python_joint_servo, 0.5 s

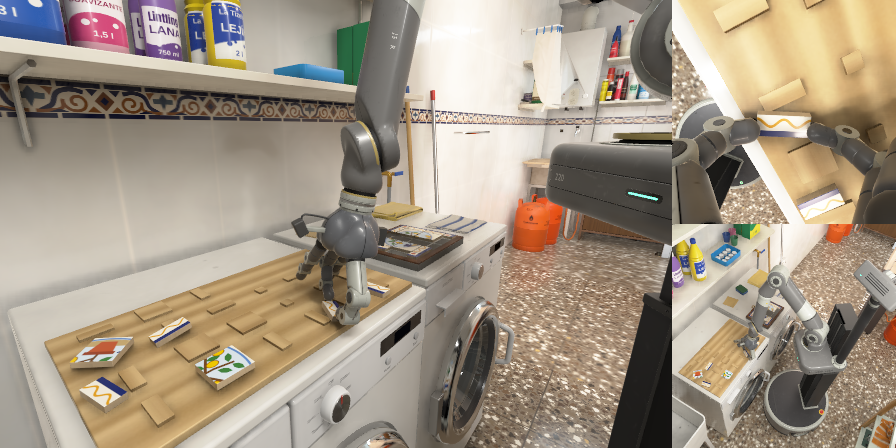R joints 39 41 16 133 45 -3 -5, 454 -132 27, 21 7 -98, 39 -92 2, 46, tips 0 -36 159, 30 121 161, 0 33 160, -30 121 160. Torso joints 874. Base. Camera 425 402 324, 5 -96 -27, -100 -4 -1
arm.servo_j([0.687, 0.720, 0.279, 2.315, 0.785, -0.045, -0.084])
arm.gripper.move(0.046)
arm.move_thumb(0.000, -0.036, 0.159)
arm.move_index(0.030, 0.121, 0.161)
arm.move_middle(0.000, 0.033, 0.160)
arm.move_ring(-0.030, 0.121, 0.160)
torso.move(0.874)
base.move(0.000, 0.000, 0.000)

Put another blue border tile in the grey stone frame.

arm.servo_j([0.660, 0.683, 0.253, 2.324, 0.785, -0.010, -0.085])
arm.gripper.move(0.031)
arm.move_thumb(0.000, -0.032, 0.157)
arm.move_index(0.030, 0.109, 0.169)
arm.move_middle(0.000, 0.024, 0.157)
arm.move_ring(-0.030, 0.106, 0.170)
